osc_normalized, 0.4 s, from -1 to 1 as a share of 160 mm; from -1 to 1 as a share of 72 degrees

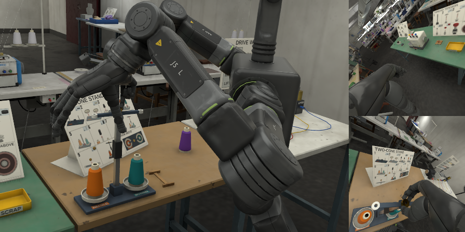R 421 -45 336, 0 0 -100, 13 -99 0, 16, tips 15 32 124, 24 62 125, 6 63 125, -10 42 57, -21 41 52. L 332 433 451, 0 -1 -100, -96 -29 1, 96, tips 15 12 123, 21 -106 124, 4 -106 125, -13 -107 122, -28 -104 102. Base. Camera 93 1070 711, 12 -94 -32, -99 -15 7

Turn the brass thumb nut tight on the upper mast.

[0.003, 0.000, 0.004, -0.001, 0.000, -0.647, 0.99, 0.000, 0.000, 0.000, 0.000, 0.000, 0.000, 0.000, 0.000, 0.000, 0.000, 0.000, 0.000, 0.000, 0.000, 0.000, 0.001, -0.001, 0.000, 0.000, 0.000, 0.000, -1.00, 0.000, 0.000, 0.000, 0.000, 0.000, 0.000, 0.000, 0.000, 0.000, 0.000, 0.000, 0.000, 0.000, 0.000, 0.000, 0.000, 0.000, 0.000]
